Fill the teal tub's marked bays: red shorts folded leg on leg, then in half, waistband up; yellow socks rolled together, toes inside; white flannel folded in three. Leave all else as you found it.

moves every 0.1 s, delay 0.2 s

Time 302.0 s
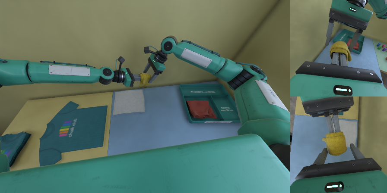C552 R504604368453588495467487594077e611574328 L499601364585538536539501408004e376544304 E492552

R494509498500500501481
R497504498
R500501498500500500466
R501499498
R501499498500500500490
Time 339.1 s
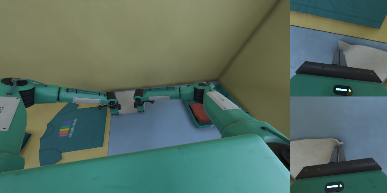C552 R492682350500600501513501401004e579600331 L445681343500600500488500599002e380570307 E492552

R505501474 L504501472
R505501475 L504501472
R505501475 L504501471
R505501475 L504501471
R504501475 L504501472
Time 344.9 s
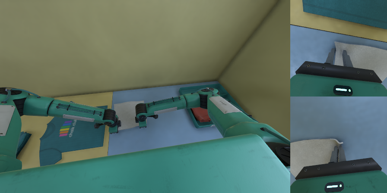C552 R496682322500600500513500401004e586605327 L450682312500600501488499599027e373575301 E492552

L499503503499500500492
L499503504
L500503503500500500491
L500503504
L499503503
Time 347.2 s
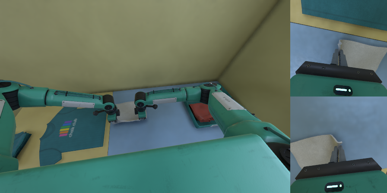C552 R495670330502599488513488402004e586599330 L448670324501599487487513598004e373567303 E492552

R499497510490500498500 L499497509489500499500
R499498510489500498500 L499498509489500499500e512505509
R499500510489500499500 L499499510489500498500e513507509
R499503510490500499500 L499502510489500498500
R499505510490500498500 L499506509490500499500
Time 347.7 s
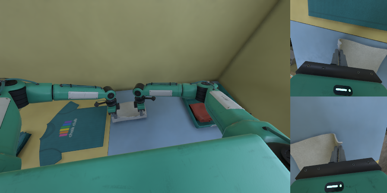C552 R494668336504594468512467406004e581598332 L447668330504594467487533594004e377568305 E492552

R499507509490500498500 L499508509490500499500
R499508509490500499500 L499508509489500499500
R499510509490499499500 L499510509489500499500
R499512509490499498500 L498511508490500499500
R499512507491500498500 L499511507491500499500
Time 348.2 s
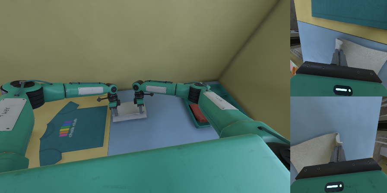C552 R494672343506585447511447416004e570602331 L447672337507584447489554584004e387578310 E492552

R499511506492500499500 L500511505492500499500
R500509504494500499500 L500509504493500499500
R500507503496500499500 L499506503495500499500
L500503500
hold
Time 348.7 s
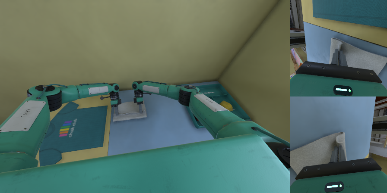C552 R493678346508576435510435425004e560605330 L446678340509575435490566575004e395585312 E492552

R501499499500500500500
hold
hold
hold
R500498500501500500515 L501496500502501501515
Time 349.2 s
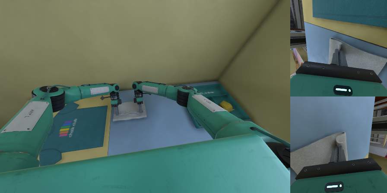C552 R493679347509575434510433426004e558605330 L446679341509574434490567574004e396586313 E492552

R500498502504501500516 L501494502504501501516e500491503
R500497503509501501500e510493504 L499495504509501501500
R500498505514500502504 L499497505514500502504
R500499507516500503500 L499499507517500503500
R499500508517500503500 L499500508517500503500
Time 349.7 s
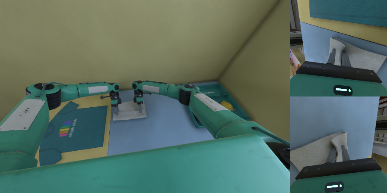C552 R493678348508581442510441420024e561604330 L446677342507581442490559580024e394582313 E492552

R499501510517500503500 L499500511517500502500
R499501511516500503504 L499501512516500502504
R499500512515500502500 L499500513515500502500
R498499513514500502504e505492503 L499499513514500501504e496491500
R498497515513500502500 L498497514513500501500
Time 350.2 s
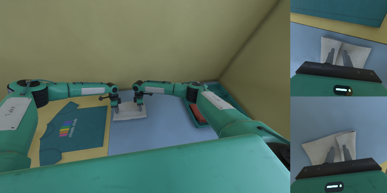C552 R492679354504595470512469406028e570600332 L445678348503595470488531594028e387575311 E492552

R498495516511500502506 L498494516512500502506
R498491520510500502500 L498491520510500502500
R497488524509500501506 L497488524509500501506
R497490525508501501500 L497490525508500501500
R497495522507500501500 L497495523507500501500e506498504
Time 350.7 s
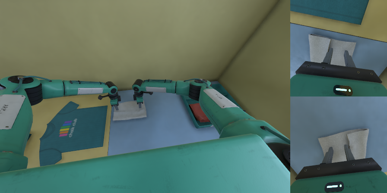C552 R491676364501600491513491401044e573596334 L444675358501600491487509599044e385570310 E492552

R498499517 L498498518e508500505
R499501511502500500500 L498500511
R499500505
R500499501 L501499500
L501499499
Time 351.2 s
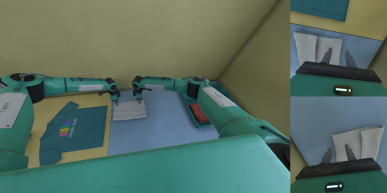C552 R489675374500600500513500401044e570594335 L442674368500600499487501599044e387569312 E492552

hold
R500500499
R500504501 L500504499501500500500
R500508502500500501500 L500509499
R500509503 L500510499
R500508502 L501508499
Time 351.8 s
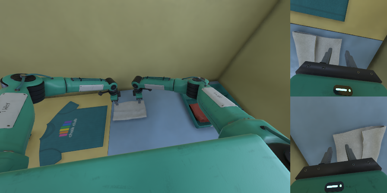C552 R489676375500600500513500401044e569594335 L442675368500600500487500599044e387569312 E492552

R500505501 L500504500
hold
hold
L501499498
R501499499
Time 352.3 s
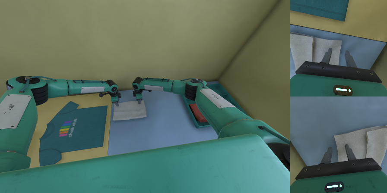C552 R489679376500600500513500401044e568596334 L442679369500600500487500599044e388572312 E492552

R501501499 L501501499
R501502499 L501503498
R500503499 L501503498
R500502499 L501502499
R501502499 L500502499
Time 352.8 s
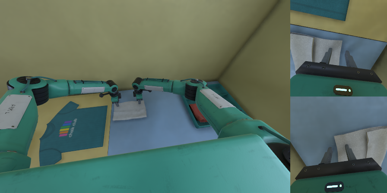C552 R489680376500600500513500401044e568597334 L443679368500600500487500599044e388572312 E492552

R501502499 L500502499
R500502499e494499501 L500502499
R500502499 L501502499
R501502499
R501502499 L500502500
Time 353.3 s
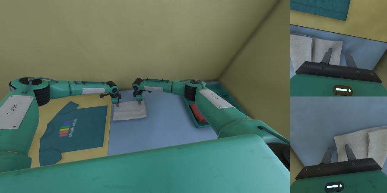C552 R489682376500600500513500401044e567597334 L443681368500600500487500599044e389574312 E492552

R500499499 L500499500
hold
hold
R501500499
hold
